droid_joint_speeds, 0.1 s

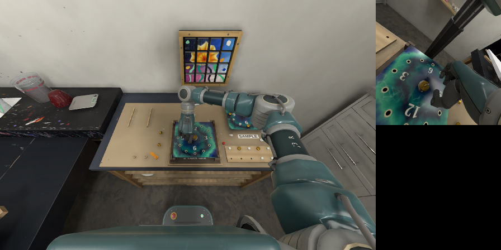R joints 77 18 -97 74 113 -95 -123, 462 -12 889, 0 2 -100, -100 5 0, 20, tips 16 22 107, 17 72 107, 6 44 74, -10 40 66, -21 39 60. Torso joints 741. Base. Head 0 54. Camera 128 -2 1453, 59 0 -81, 0 -100 0

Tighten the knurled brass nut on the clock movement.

[0.05, 0.02, -0.03, -0.03, -0.11, -0.17, -0.29, 0.79, 0.000, 0.000, 0.000, 0.000, 0.000, 0.000, 0.000, 0.000, 0.000, 0.000, 0.000, 0.000, 0.000, 0.000, 0.000, 0.000, 0.000, 0.000, 0.00, 0.00, 0.00]
